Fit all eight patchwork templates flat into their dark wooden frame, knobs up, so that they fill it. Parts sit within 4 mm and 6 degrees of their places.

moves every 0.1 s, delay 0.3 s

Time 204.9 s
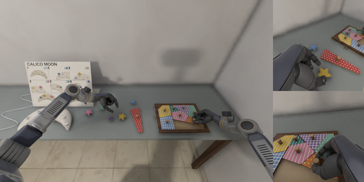C541 R584642346432572513519500598006t515531624i516560625m507544573r490541564l479539558e610608236 L465627355559572464448500415017t515476624i515431625m506456574r490460566l478461559e394598279 E500541

hold
R500500499500499500500
R500499499500498500500
R500499500500497500500r500500499
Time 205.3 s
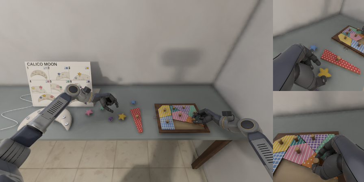C541 R584641346432572513518500598005t515532624i516560625m507543572r490541564l478539557e610608236 L465627355559572464448500415017t515476624i515431625m506456574r490460566l478461559e394598279 E500541

R500499500500497500500
hold
hold
Ri500499500
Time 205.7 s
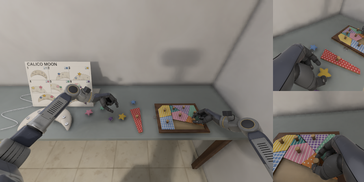C541 R584641346431572511515500599005t515532624i516560625m507543572r490541564l478539557e610608237 L465627355559572464448500415017t515476624i515431625m506456574r490460566l478461559e394598279 E500541

Rt500501500i500499500 L500499499500500499500
Rt500499500i500501500
R500498499t500498500i500502500 L499499499
R500496499t500496500i500504500e503495501
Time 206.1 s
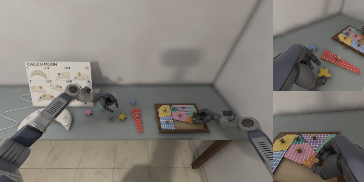C541 R584641346431572510514500599005t515532624i516560625m507543572r490541563l478539557e610607238 L465627355559572464448500415017t515476624i515431625m506456574r490460566l478461559e394598279 E500541

R500493499t500495500i500505500
R500487499i499506500m500500501r500500501l500500501
R499481499t500497500i499505500m500500502r500500502l500500502
R500475499500501501500
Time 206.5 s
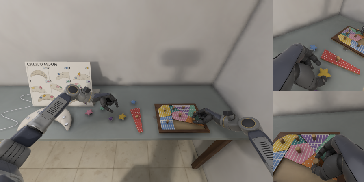C541 R584641346431572510514500599008t515529624i516562625m507543572r490541563l478539557e611607238 L465627355560572464448500415017t515476624i515431625m506456574r490460566l478461559e394598279 E500541

R500469499501501502500r500500502l501500501
R500463499501502504500i500501500e509486499
R500458499501503505500e510484499
R500458498501503506500m500500501e508486499
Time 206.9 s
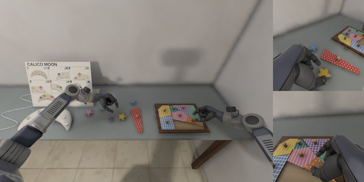C541 R584633346431572510514500599016t515525624i515568625m507543573r490541565l478539559e613604237 L465628355560572464448500415017t515476624i515431625m506456574r490460566l478461559e394599279 E500541

R500461498501503506500e507488499 L500499499
R500471499501503504500
R500481499501502503500
R500490499
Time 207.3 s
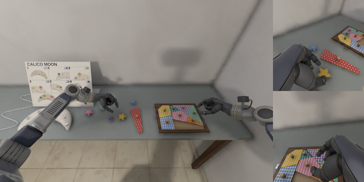C541 R584616346427567514518500598016t515525624i515569625m507543574r490541566l479539559e617598236 L465627355560572464448500415017t515476624i515431625m506456574r490460566l478461559e394598279 E500541

hold
R499499499500500500500
R499500499
L501500499
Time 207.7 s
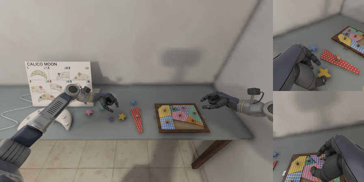C541 R585606346424563517521500598017t515525624i515569625m507543574r490541566l479539559e618595236 L465627355560572464448500415017t515476624i515431625m506456574r490460566l478461559e394598279 E500541

L506502498
L513504498
L524507497499500500500
L533510497e510503509
L538511497e512503510
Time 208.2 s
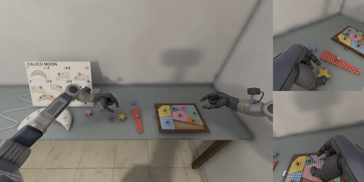C541 R584606346424563517521500598017t515525624i515569625m507543574r490541566l479539559e618595236 L466628355560572464448500415017t515476624i515431625m506456574r490460566l478461559e394599279 E500541

L540512497e514505510
L537512497
L532512497
L522512498
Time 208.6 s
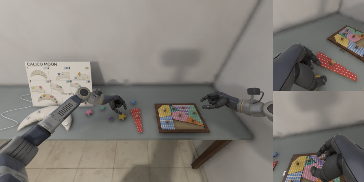C541 R584607346424563517521500598017t515525624i515569625m507543574r490541566l479539559e618595236 L479632355560571463448499415017t515476624i515431625m506456574r490460566l478461559e398600283 E500541

L514512498
L509512498
L507511498501499500500
L504508499
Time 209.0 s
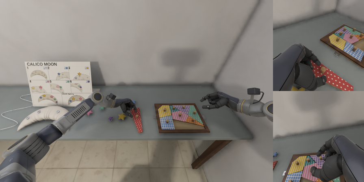C541 R584607346424563517521500598017t515525624i515569625m507543574r490541566l479539559e618595236 L493637354559571463448499415017t515476624i515431625m506456574r490460566l478461559e404603287 E500541

L502504499
L501501499500500500500
L500500499
hold
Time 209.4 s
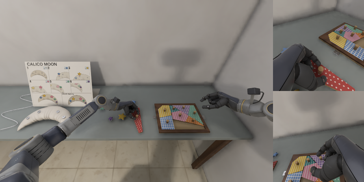C541 R584606346424563517521500598017t515525624i515569625m507543574r490541566l479539559e618595236 L497642354560572464449500414017t515476624i515431625m506456574r490460566l478461559e407606286 E500541

hold
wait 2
L498499499
hold
hold
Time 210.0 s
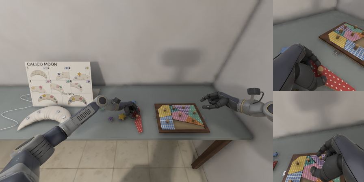C541 R584606346424563517521500598017t515525624i515569625m507543574r490541566l479539559e618595236 L497643354560572464449500414017t515476624i515431625m506456574r490460566l478461559e407606287 E500541

hold
L500501500t500495500i500505500
L501502501
Lt500495500i500506500
Lt500496500i500506500
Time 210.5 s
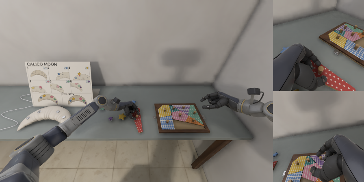C541 R584606346424563517521500598017t515525624i515569625m507543574r490541566l479539559e618595236 L497643354560572464449500414017t515475624i515431626m506456574r490460566l478461559e407606286 E500541

Lt500496500i501506500
Lt500496500i501506500
Lt500496500i501506500
Lt500498499i500503499r500500499
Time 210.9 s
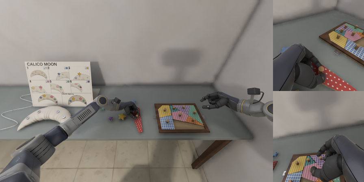C541 R584607346424563517521500598017t515525624i515569625m507543574r490541566l479539559e618595236 L497644354560572464448500414007t515469624i515439626m506456574r490460566l478461559e408606287 E500541

L499495499m500500499l501500499
L499490499m500500498r500499498e497493503
L500483499e495490504
L503477498500498500500l500500499e494489505
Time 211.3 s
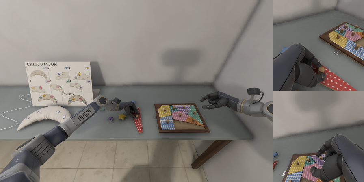C541 R584606346424563517521500598017t515525624i515569625m507543574r490541566l479539559e618595236 L497643354560572464449500414003t515468625i516442626m506456574r490460566l478461559e408606287 E500541

L510471495500495500500e492487505
L518467494500491500500e492483507
L526464492500486500500
L533463489500483500500e502480514
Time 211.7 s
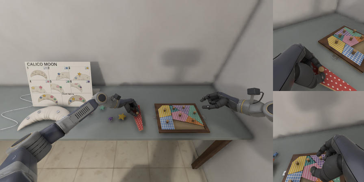C541 R584607346424563517521500598017t515525624i515569625m507543574r490541566l479539559e618595236 L499635354560572465451499413004t515468624i516442626m506456572r490459564l479461558e405602288 E500541

L536465488500482500500e513491515
L537469489500482499500e523497517
L537478490500481499500
L537487490500481500500
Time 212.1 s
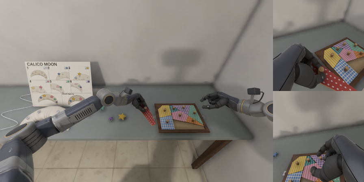C541 R584607346424563517521500598017t515525624i515569625m507543574r490541566l479539559e618595236 L512620351566572479470500405004t515468624i516442626m506456572r490459564l479461557e403594292 E500541

L537494490500480500500
L537498490500480499500e550507515
L537500490500480499500e553503513
L537502490500481500500e557500510
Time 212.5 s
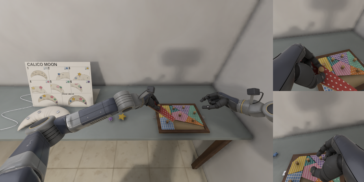C541 R584607346424563517521500598017t515525624i515569625m507543574r490541566l479539559e618595236 L528612347569572498497500400004t515468624i516442626m506456572r490459564l479461557e416595300 E500541

L538508488500481500500e560500505
L538515488501481500500e561500499
L538523489500481500500e562501491
L537528490500481500500e561501485
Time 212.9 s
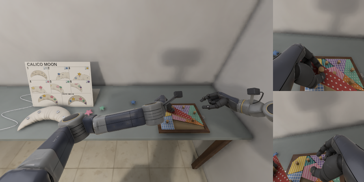C541 R584607346424563517521500598017t515525624i515569625m507543574r490541566l479539559e618595236 L545612344567572518526499404004t515468624i516442626m506456572r490459564l479461557e439597306 E500541

L534531489500482500500e558500480
L530530490500485500500e551499477
L521527493500490500500e537500480
L511523496501494500500e522502485
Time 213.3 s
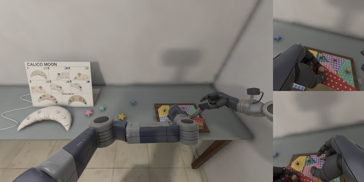C541 R584607346424563517521500598017t515525624i515569625m507543574r490541566l479539559e618595236 L562623340559572536553500415004t515468624i516442626m506456572r490459564l479461557e466597303 E500541

L503516498
L500510498
hold
L499500499
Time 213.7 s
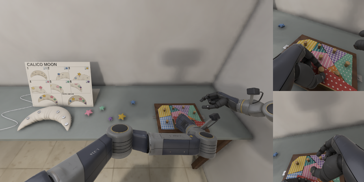C541 R584607346424563517521500598017t515525624i515569625m507543574r490541566l479539559e617595236 L570635338553572545564501423004t515468624i516442626m506456572r490459564l479461557e482597294 E500541

hold
hold
L499503499501500501500
L498507499502501501500
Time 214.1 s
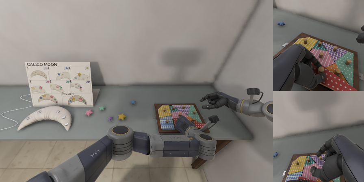C541 R584607346424563517521500598017t515525624i515569625m507543574r490541566l479539559e618595236 L570637338553572545564500423004t515468624i516442626m506456572r490459564l479461557e483598293 E500541

L498508499
L499506499501500500500
L499505499
L499504499
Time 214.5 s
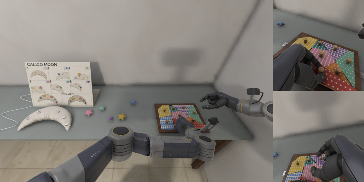C541 R584607346424563517521500598017t515525624i515569625m507543574r490541566l479539559e617595236 L569639338553572546564502423004t515468624i516442626m506456572r490459564l479461557e483599293 E500541

hold
hold
hold
L499499500
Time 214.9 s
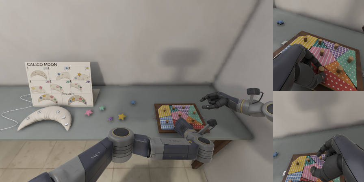C541 R584607346424563517521500598017t515525624i515569625m507543574r490541566l479539559e617595236 L570641338553571546564503423003t516468624i516442626m506456572r490459564l479461557e483600292 E500541

L499498501500501500500
L498498501
L498499501
L499501501m500500499r500500499
L499503500
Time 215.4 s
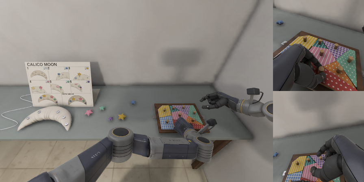C541 R584607346424563517521500598017t515525624i515569625m507543574r490541566l479539559e617595236 L569641339553572545563503422003t515468624i516442625m506456572r490459564l479461557e483600292 E500541

L499503498
L499502497
hold
L499500498
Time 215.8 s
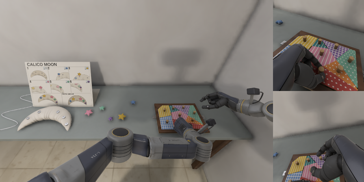C541 R584607346424563517521500598017t515525624i515569625m507543574r490541566l479539559e617595236 L569642339553572546563503422004t515468624i516442625m507456571r491459563l479461557e482600292 E500541

hold
hold
R506499499500502500500 Lt500499500i500501500
R513499498500505501500 Lt499500500i500501500
R522499498500509502500 L499499499t500502500i500499500
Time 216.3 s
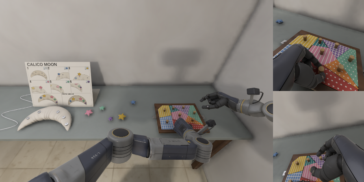C541 R584607346424563517521500598017t515525624i515569625m507543574r490541566l479539559e618595236 L569643339553571546563503422003t515468624i516442625m507456571r491459563l479461557e483601292 E500541

R528499498501511502500 L499498499t500504500i500497500
R525500498501509501500e499500491 L499495499t500505500i500496500
R516500498500506501500 L499491500t500507500i499490500m500500501r500500501l500500501
R507499498 L499485500t499504500m500500502r500500502
